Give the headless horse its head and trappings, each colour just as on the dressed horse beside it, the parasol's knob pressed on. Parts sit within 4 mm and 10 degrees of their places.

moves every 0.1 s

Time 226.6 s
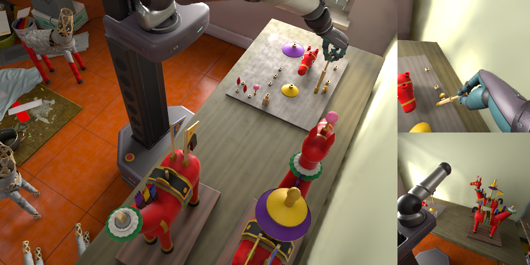C554 R617696479504600495600495494000t515539625i523550625m506555625r490540566l479539559e530597433

Ri500502500r500500498
Rt501502499i500502500l501500499
Rt501502499
Ri501503500
hold
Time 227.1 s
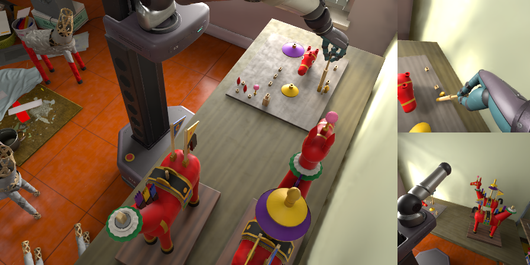C554 R617696479504600495600495494000t514539624i523548625m506555625r490540564l479539558e530597433

R499495500
R499488500e497496499
R499481500e494492498
R498476500
R498475500
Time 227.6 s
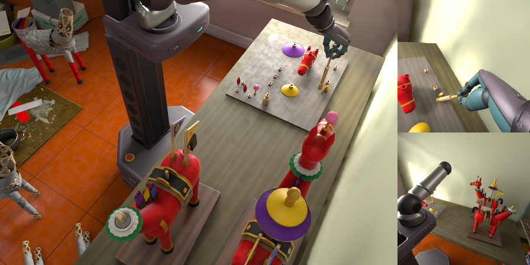C554 R617692479505600495600495494000t514539624i523548625m506555625r490540564l479539558e529595433

R498475500
R499480500
R499487500
hold
hold
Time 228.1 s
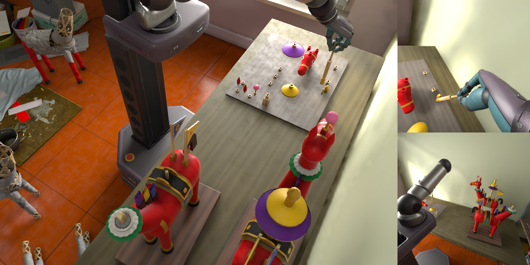C554 R617685479504600495600495494000t514539624i523548625m506555625r490540564l479539558e526591433

hold
hold
R498486494500501500500
R497473487500502500500
R494460473500505500500e476479492
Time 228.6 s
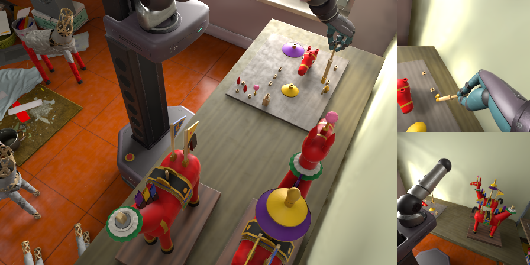C554 R617682478504600495600495493000t514539624i523548625m506555625r490540564l479539558e525589433

R490454461500508500500e469477488
R487454449500511501500
R484455443500513501500
R481459440500514501500
R479461439499515501500e461479491
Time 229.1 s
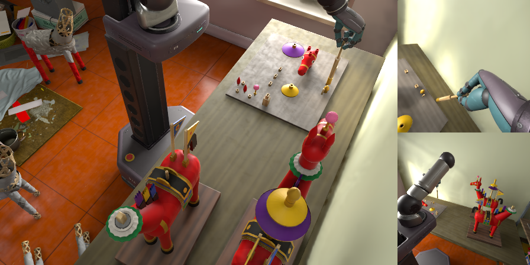C554 R613665459503600494598496479000t514539624i523548625m506555625r490540564l479539558e511579429

R476463438499515501500e461481492
R474464438499515501500e461483493
R471465438500515501500e461483495
R469466439500515501500e461484496
R467467440500515501500e462485498
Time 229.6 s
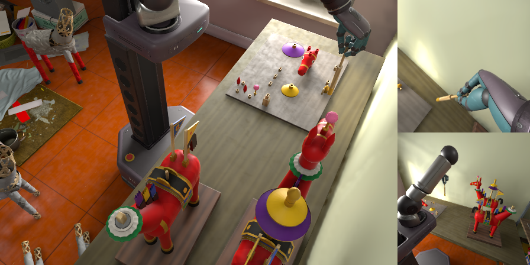C554 R604652437500600493592497461000t514539624i523548625m506555625r490540564l479539558e495571426

R465468441499515501500e463486500
R463469441499515501500e463487502
R461470442499515501500e464488503
R459471443500515502500e465489504
R457471445500515502500e466490506
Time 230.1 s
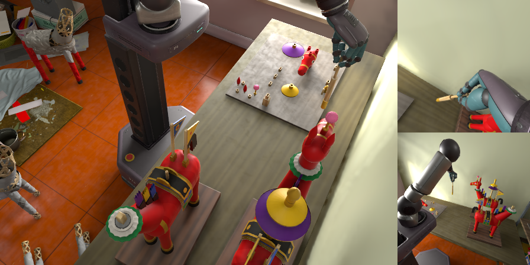C554 R589639411498600493581498442000t514539624i523548625m506555625r490540564l479539558e479566427

R455471446500515502500e467491507
R453472447500515501500e467491508
R451472449500515501500e468491509
R449473450500515501500e470492510
R447474452500515501500e471493511
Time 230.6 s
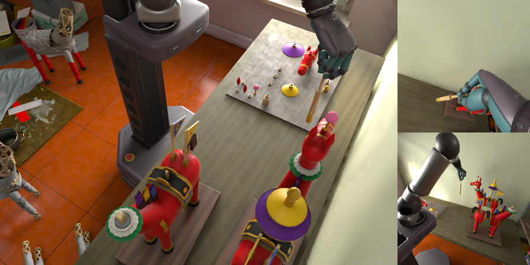C554 R572629392495600494569499428000t514539624i523548625m506555625r490540564l479539558e466562430

R446475454500515501500e473494511
R444476456500515501500e474494512
R442476457500515501500e476495512
R441476459500515502500e477495512
R439478461500515502500e478496512
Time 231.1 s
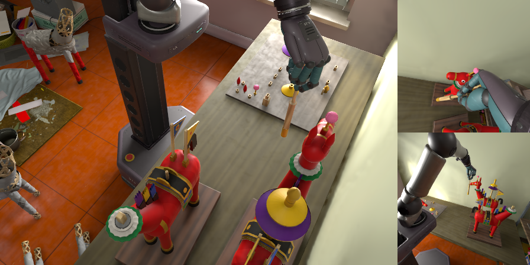C554 R548619372492600496551500414000t514539624i523548625m506555625r490540564l479539558e456560435

R437479463501515501500
R436480465501515501500
R434481467500515501500
R433483469500515501500e481498512
R431485471500515501500e480499511
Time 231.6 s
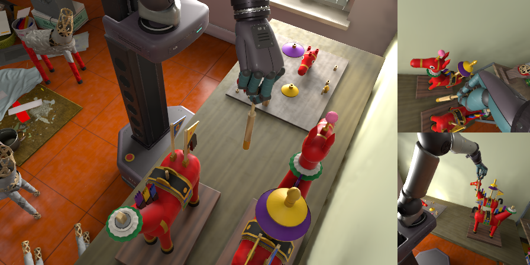C554 R526612359490600498534502406000t514539624i523548625m506555625r490540564l479539558e448558440

R430487473501515501500e481500510
R428490476501515501500e482499511
R428494479501515501500e483500512
R428501483500514501500e482500512
R432509486500512501500e481501511
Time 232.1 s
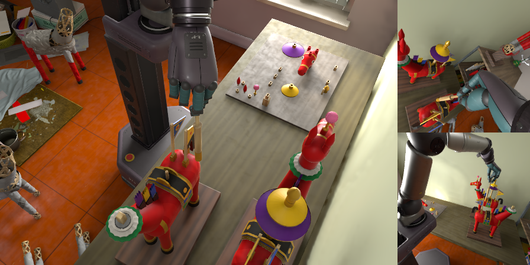C554 R495608348489599502512503401000t514539624i523548625m506555625r490540564l479539558e440558445

R446518491500508501500
R462523495500505501500
R479519498
R490511500
hold
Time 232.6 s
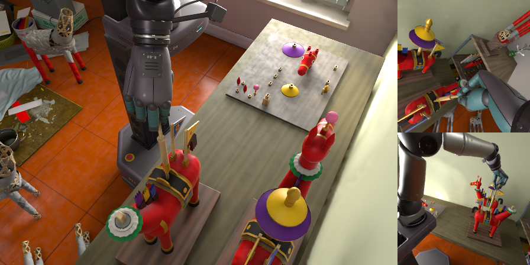C554 R480615346489599503505503400000t514539624i523548625m506555625r490540564l479539558e435559447

hold
hold
hold
hold
hold
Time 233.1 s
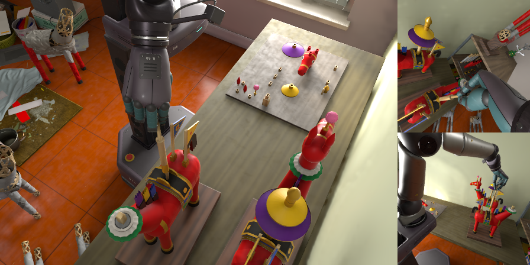C554 R480615346488599503504503400000t514539624i523548625m506555625r490540564l479539558e435559447

R501500502
hold
hold
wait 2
R500500501
R500502502501500500500
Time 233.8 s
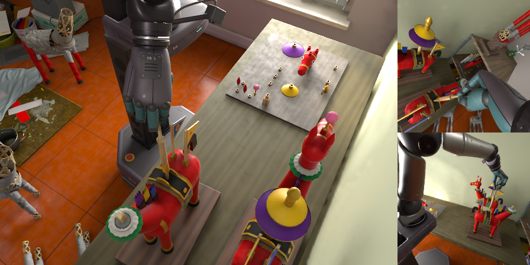C554 R480615346488599503504503400000t514539624i523548625m506555625r490540564l479539558e435559447

R500505502
R500507502501501500500
R500507501
R500507501
R500507501
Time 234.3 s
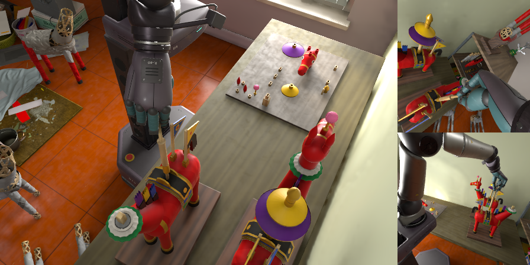C554 R480618346488599504504504400000t514539624i523548625m506555625r490540564l479539558e435559447

hold
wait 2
R500500501
hold
hold
R500508501
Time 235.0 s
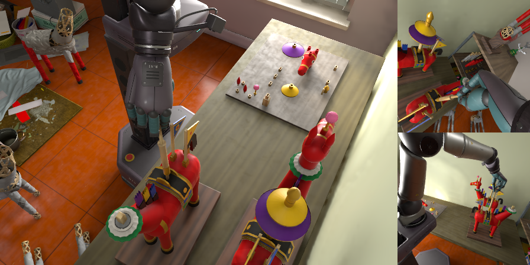C554 R480619346488599504504504400000t514539624i523548625m506555625r490540564l479539558e435559447

R500516502
R500520502e497504496
R500518501
R500512501
hold
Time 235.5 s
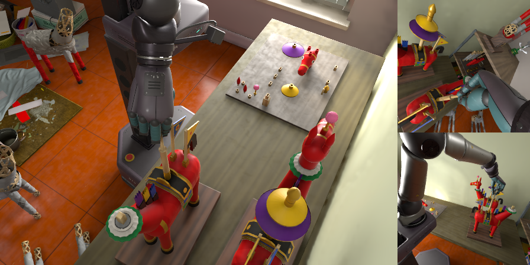C554 R480626346488599504503504400000t514539624i523548625m506555625r490540564l479539558e435560445

hold
hold
hold
Rt500501500i500501501
Rt500501500i500501500m500500501
Rt500498500i500502501m500502500
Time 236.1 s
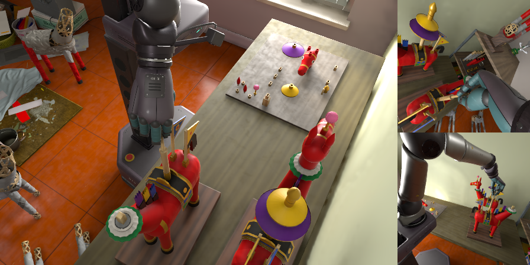C554 R480626346488599504504504400000t514539624i523549625m506555626r490540564l479539558e434560445

Rt500495500i500504501m500505500
Rt500491500i500513501m500510500r500500501
Rt501493500i500512499m500510499l500500501
Ri501516500m500508500r500500502
Ri501506500m501500500l500500502
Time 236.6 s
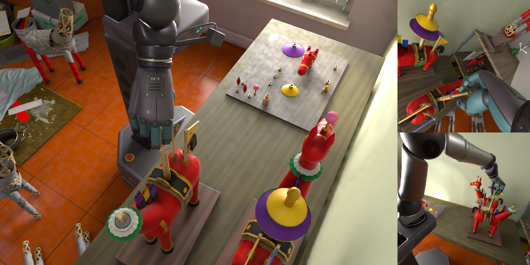C554 R480626346488599504504504400021t515530624i523564625m506567625r490540565l479539559e434560445

Rm500497500l500500501
Ri500498500m500496500
hold
Ri500499500
hold
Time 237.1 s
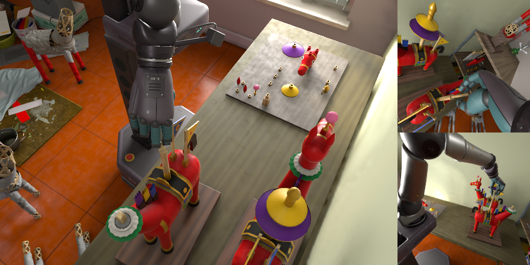C554 R480626346488599504504504400019t515530624i524563625m506563625r490540566l479539559e434560445

hold
hold
hold
R500497501
R500492501e500492500
R500483501e500483499
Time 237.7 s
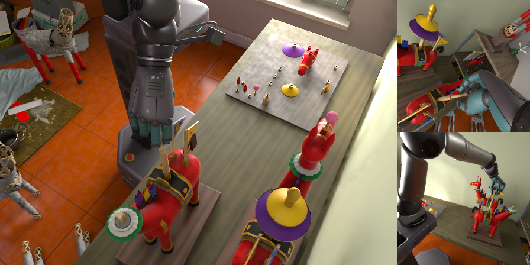C554 R480625346488599504503504400019t515530624i524563626m506563625r490540566l479539559e435560445

R500473501e500475500
R500466501e500471501
R500465501e501470501
R500467501e500470501
R500470501e500471500
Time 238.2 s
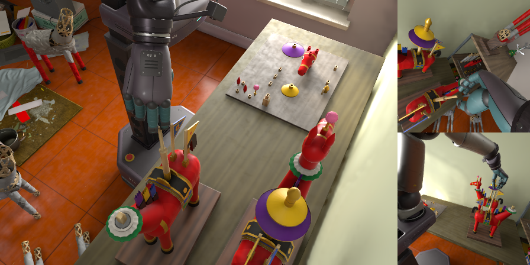C554 R480613346488599504504504400019t515530624i524563626m506563625r490540566l479539559e435549446

R500471501e500471500
R500471501e500471500
R499474502e499472499
R500482502e499477499
hold
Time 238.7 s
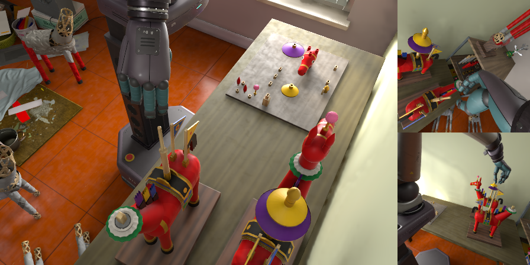C554 R480603346488599504503504400019t515530624i524563626m506563625r490540566l479539559e434538445

hold
R500498501
hold
hold
R505489508t500488500i500512500m500512500
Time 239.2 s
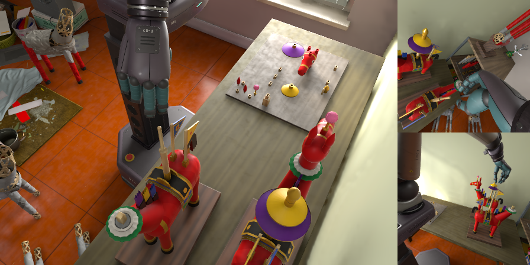C554 R480602346488599504504504400019t515530624i524564626m506563625r490540566l479539559e434536445

R512481516t500476500i500522500m500524500
R524481532t500474500i500525500m500522501
R534490545500501499500i500517500m500517500e518481530
R541502554e521480534
R544511558500501499500t500498500e524481534
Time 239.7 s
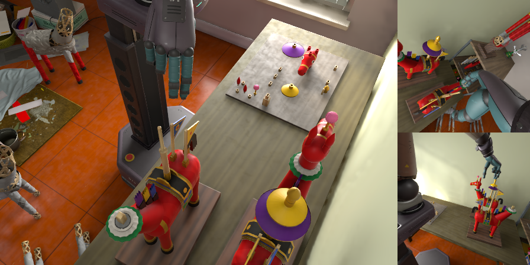C554 R491599360489599504503504400074t515502625i524591626m506591626r490540566l479539559e440531454

R545518558500501499500e526483533
R545522558e528485532
R544525557500500498500e529487530
R544526557e530489528
R543528557e529490525
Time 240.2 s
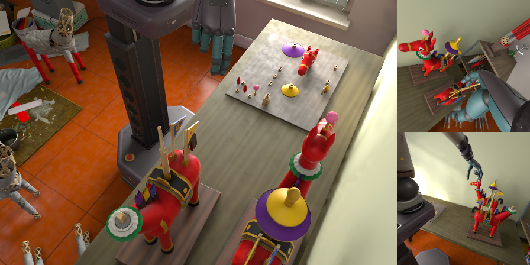C554 R508607380491600503502503400074t515502625i524591626m506591625r490540566l479539559e451525467

R543529556500499498500e528493521
R543530556e525495514
R543530555500498498500e519498503
R542531555501497498500e512501487
R541531555501496498500e509504472
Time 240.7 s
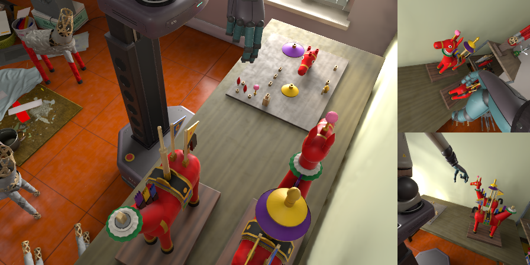C554 R525618402492600502504503400074t515502625i524591626m506591625r490540566l479539559e460523471

R541532554500496498500e511506458
R542533554500495499500e519510451
R542534554500494499500e528513448
R542534554500494499500e538517449
R542534555500493498500e547520453
